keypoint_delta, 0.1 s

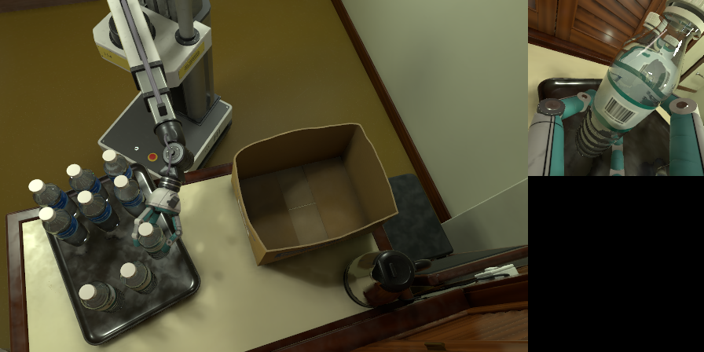R -205 997 232, -22 21 -95, -97 3 23, 78, tips 0 -38 147, 41 23 147, -48 31 148. Camera 1090, 9 91 40, 100 -9 0

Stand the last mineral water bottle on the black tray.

R500503501486501503515500496t500523493i494486498m503488500
